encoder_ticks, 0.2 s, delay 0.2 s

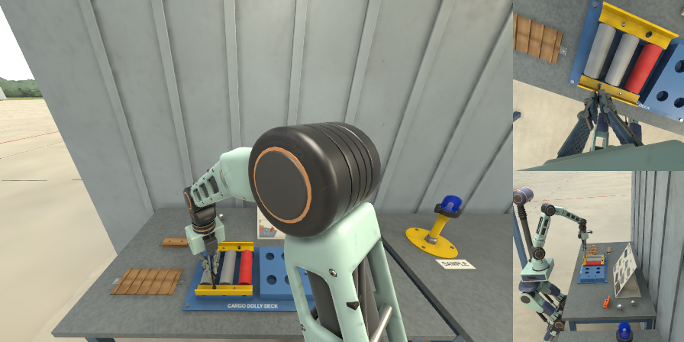R joints -32 20 7 106 -2 55 5, 390 284 141, -1 1 -100, 58 -82 -1, 5. Torso joints 302. Base. Camera 12 135 664, 91 0 -41, 0 -100 0
1687,2273,2133,3252,2023,2668,2103,5,302,0,0,2048

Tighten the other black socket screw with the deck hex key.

1692,2268,2143,3259,2008,2664,2053,45,301,0,0,2048
